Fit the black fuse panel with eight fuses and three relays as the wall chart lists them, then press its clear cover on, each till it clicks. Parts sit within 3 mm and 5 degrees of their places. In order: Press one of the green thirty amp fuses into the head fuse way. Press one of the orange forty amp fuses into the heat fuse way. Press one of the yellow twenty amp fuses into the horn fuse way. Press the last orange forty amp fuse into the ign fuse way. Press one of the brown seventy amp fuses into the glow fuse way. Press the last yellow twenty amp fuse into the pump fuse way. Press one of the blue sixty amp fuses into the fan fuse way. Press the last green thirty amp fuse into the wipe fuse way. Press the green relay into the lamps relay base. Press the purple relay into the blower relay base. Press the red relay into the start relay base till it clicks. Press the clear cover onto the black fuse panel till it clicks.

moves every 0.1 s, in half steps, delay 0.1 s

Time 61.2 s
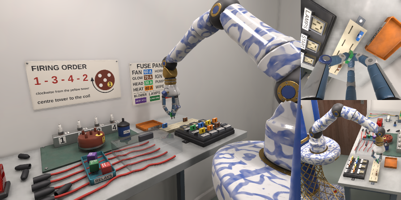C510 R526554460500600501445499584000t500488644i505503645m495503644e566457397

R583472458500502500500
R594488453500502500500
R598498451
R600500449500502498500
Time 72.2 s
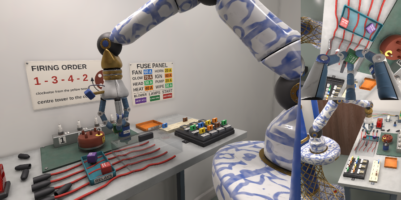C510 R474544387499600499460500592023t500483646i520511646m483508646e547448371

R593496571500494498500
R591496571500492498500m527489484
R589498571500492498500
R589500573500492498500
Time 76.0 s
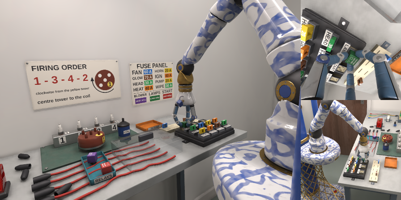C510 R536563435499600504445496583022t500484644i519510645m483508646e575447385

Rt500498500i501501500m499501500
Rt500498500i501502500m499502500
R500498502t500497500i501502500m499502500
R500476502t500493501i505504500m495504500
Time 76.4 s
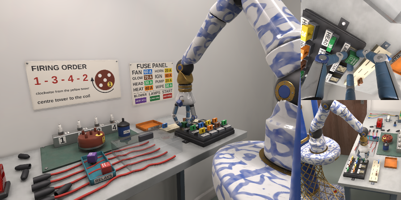C510 R536563435499600504445496583027t500482644i521512646m480509646e575447385

R498454500t500491502i507505501m494506500
R489440491500504500500i506503501m495504500
R471440484500510500500t500495501i502501501
R442456468498512500500i499499500
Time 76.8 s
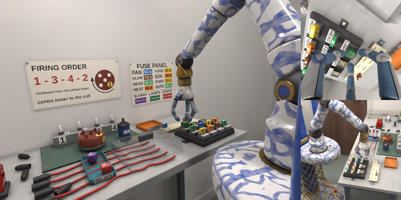C510 R534553434499600504446496584042t500473646i527516646m475514646e575443379

R417478452498514500500t500498500
R402494442498516500500
R400498442498516500500
R400500442498514500500
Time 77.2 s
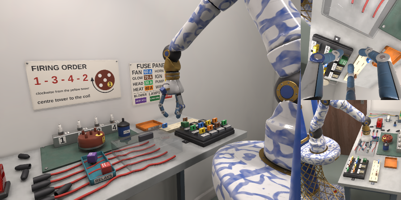C510 R516549424499600503456497590043t500471646i526515646m474515646e567443377

R400500440500514502500
R400500440500516502500
R400500440498516502500
R400500442498514502500
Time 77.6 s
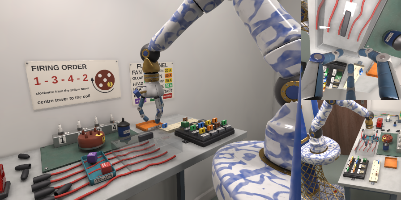C510 R497549413500600502465498594043t500471646i526515646m474515646e559445377

R400502442500514500500
R400500442500516500500e438532499
R400500442500516502500
R400500442500516502500
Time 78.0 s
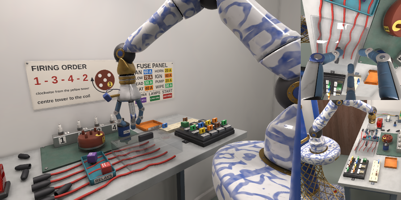C510 R473549399501600501477499597043t500471646i526515646m474515646e542453376

R400502440500514502500
R404508443500514502500
R416516449500514502500
R444530468500510502500
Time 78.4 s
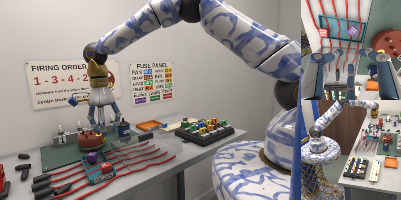C510 R453550386501600500488500599043t500471646i526515646m474515646e527464372

R471542484500506502500
R490538495500504502500
R500526500
R502516500
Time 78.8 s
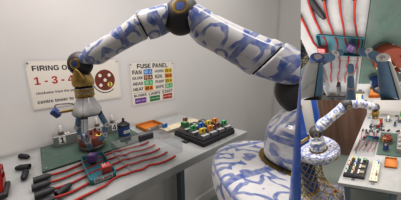C510 R447558383501600500493500600043t500471646i526515646m474515646e522468371

R502508500
hold
hold
hold
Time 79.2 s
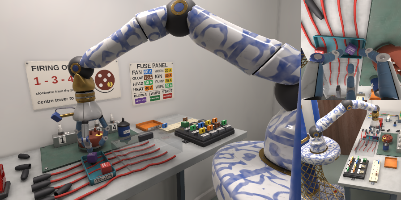C510 R447559383500600500493500600043t500471646i526515646m474515646e522468372

hold
R496516498500504500500
R492532493500506500500
R494536494500506500500
R498528498
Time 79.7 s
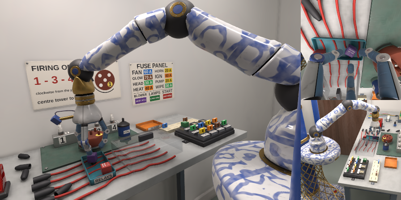C510 R446564382501600500496500600043t500471646i526515646m474515646e520471371

R500520500
R500514500
hold
hold
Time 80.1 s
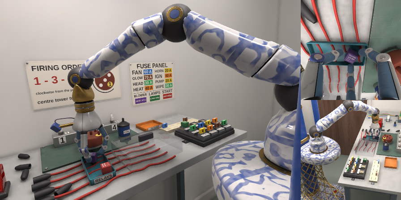C510 R446568382500600500497500600043t500471646i526515646m474515646e519472372

hold
Rt500504500i496498500m504498500
hold
Rt500504500i496498500m504498500
Rt500504500i496498500m504498500
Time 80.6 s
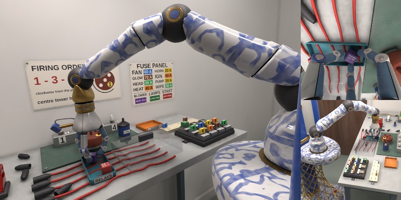C510 R446568382500600500497500600036t500474646i523513646m478513646e519472372

Rt500504500i496498500m504498500
Rt500504500i496497500m504498500
Rt500504500i499499500m501500500
Rt500504500i501500500m500501500
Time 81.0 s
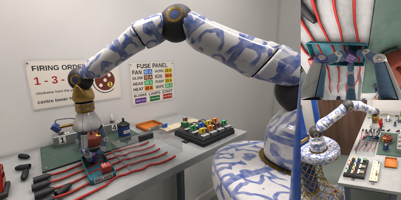C510 R446568382500600500497500600029t500479646i521511647m480511647e519472372

Rt500502499i495497498m505497498
Rt500509496i484491493m516491493
Rt500515492i475486486m524486486
Rt500518490i474486484m526486484
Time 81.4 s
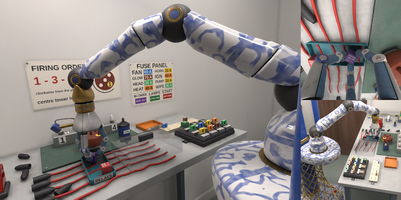C510 R446568382500600500497500600025t500481646i519509646m481510646e519472372

R500488500i475488485
R500468500t500517491
R502440500500504500500t500516492
R504414502500510500500i475488485
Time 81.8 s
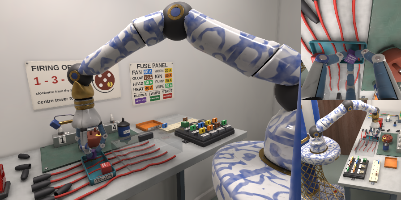C510 R446561382500600500498500600024t500482645i519509646m482509646e521469371

R519410511500514500500e534460501
R544424527498518500500
R569448543498520500500
R584472553500522500500
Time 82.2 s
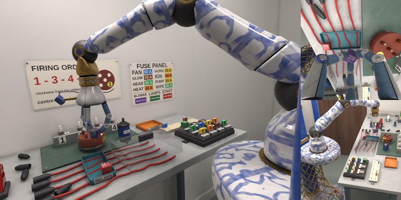C510 R454545387499600500510500599024t500482645i519509646m482509646e531459372

R594486557500522498500
R596492559498522498500
R596494559498522498500i474489485m526488485
R596496559500522498500
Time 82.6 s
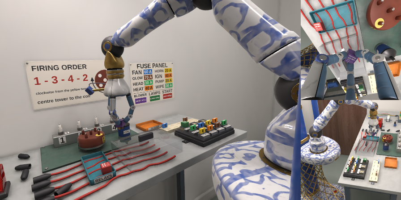C510 R474543400500600499526501597024t500482645i518509646m482510646e545450373

R596496557500522498500
R596498557500522500500
R596500557500522500500
R596500559500522498500
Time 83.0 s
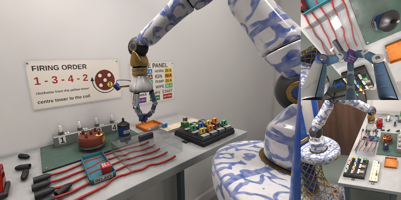C510 R494543412499600500541501591024t500482645i518510646m482510646e556444372

R594502559500522498500
R594502557500522498500
R596502557500522498500
R596502557500522498500
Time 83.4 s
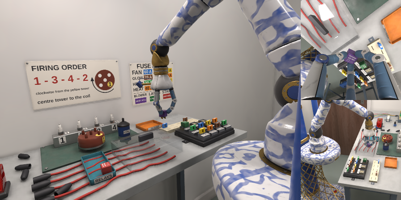C510 R515544425500600500556500583024t500482645i518510646m482510646e564442372

R594504559500522500500
R594504559500522500500
R594502557500522498500
R594502557500522498500
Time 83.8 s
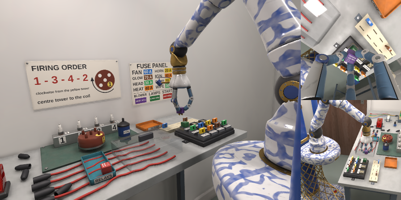C510 R535545437500600499569501573024t500482645i518510646m482510646e570442375

R594504557500522498500i474490485m527489485
R596504559500522498500e530510528
R588512555502520498500
R575524546502518500500
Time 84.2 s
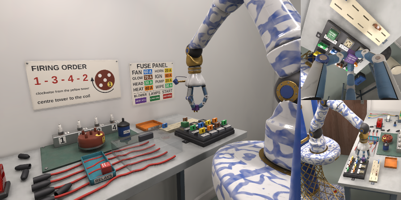C510 R555546450500600499579500561024t500482645i518510646m482510646e575444381

R548534530500514500500
R523540514500508498500
R506536502
R498524498
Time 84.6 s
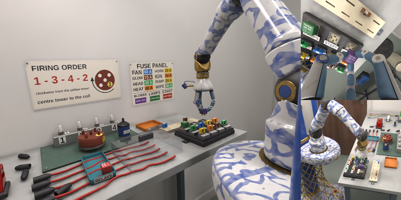C510 R562554454500600499583500555024t500482645i518510646m482510646e576448387

R498514498
R500508500
R500504500
Rt500515493i473490485m527489484
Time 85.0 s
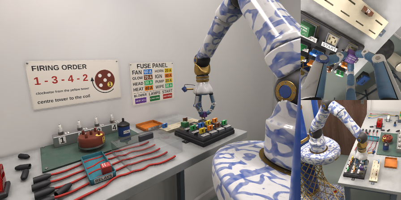C510 R562556454501600499583500555024t500482645i518510646m482510646e576448388

hold
hold
R498506500504500498500
R498512500504500496500
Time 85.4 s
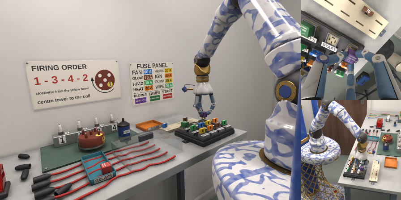C510 R561557454501600501583499555024t500483645i518510646m482510646e576448387

R498514500504500496500
R500514500
R500516500
R500516500t500514493i473490484m528489483
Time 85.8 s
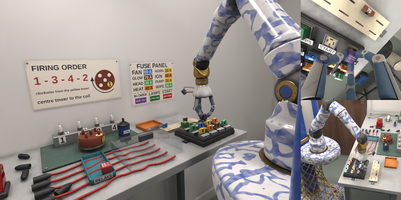C510 R561560454503600502583496555024t500483645i518510646m482510646e575449388

R500518500
R500522500m527490484
R500526500
R500528498498500500500
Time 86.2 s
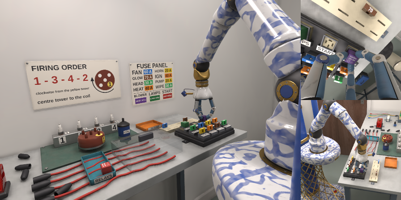C510 R561562454503600503583496555023t500484644i518511646m482511645e574450390

R500526500t500515492i476485485m525485485
R500520500
hold
hold
R500510500t500508497i487493494m513493494
